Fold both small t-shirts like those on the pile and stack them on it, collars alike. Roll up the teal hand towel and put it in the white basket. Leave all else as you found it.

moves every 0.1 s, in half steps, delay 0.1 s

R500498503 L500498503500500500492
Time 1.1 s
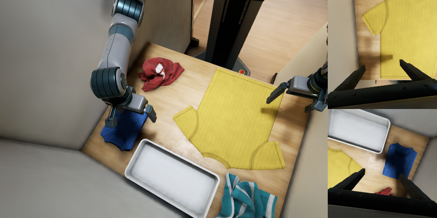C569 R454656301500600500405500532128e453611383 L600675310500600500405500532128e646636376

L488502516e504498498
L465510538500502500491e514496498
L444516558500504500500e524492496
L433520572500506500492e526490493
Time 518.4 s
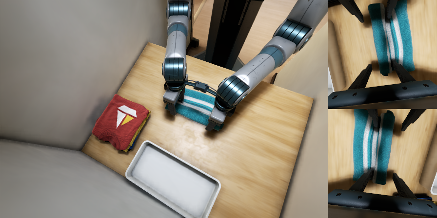C569 R491688320498599489454489412078e498641411 L528688301490599493545511589078e597636363

hold
hold
R500506503504500498497 L500504503505500497497
R500514503509500495494 L499512504509500495494
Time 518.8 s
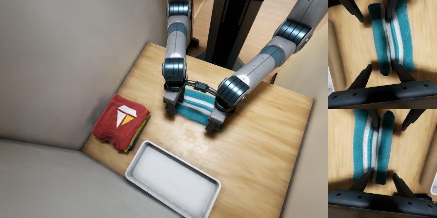C569 R491688320498599489454489412078e498641410 L528688301490599493545511589078e597636363

R499524504513500493500 L498524506513500493500
R499530504517500491500 L497532508516500492500
R499534504516500492500 L498536506516500492500
R501536506513500493500 L499534504513500493500
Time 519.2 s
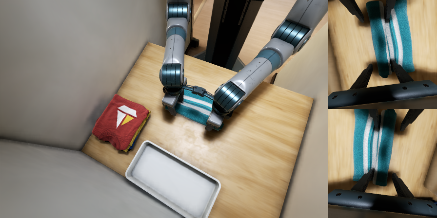C569 R491692321502600496454497411072e497640407 L528692302494600500545503589072e594634361

R502534504509500495500 L500534503509500495500
R502534504508500496497 L500532503507500495500
R500528503 L502528501
R502522501504500498491 L503522502504500498488
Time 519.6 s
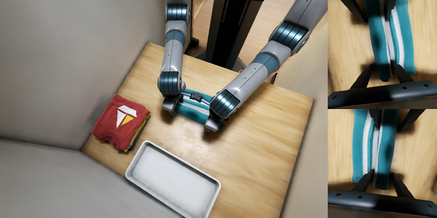C569 R491698321505600502454504411069e497639404 L528698302497600505545496589072e591632358

R503512502 L503514505
R503506505500500500490 L505506507502500501487
R505500509 L504500508
R504498511500500500490 L505498509500500500490
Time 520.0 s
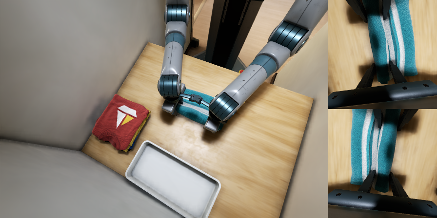C569 R491700321506600503454506411050e496639403 L528700302498600507545495589050e590632357

R506498512 L506498512
R506498512500500500490 L506498512500500500490
R506498512 L507498511
R506498512500500500490 L507498511500500500490
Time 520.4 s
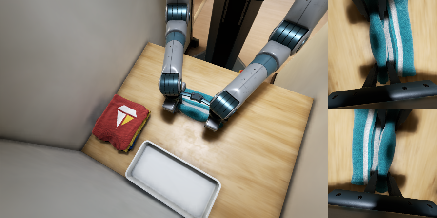C569 R492700322506600503454505411030e497639405 L529700304498600507545495589031e591633359

R505498509 L507498511
R505498509500500500490 L505498509500500500490
R505498509500500500490 L505498509500500500490
R504498511500500500492 L507498511500500500491
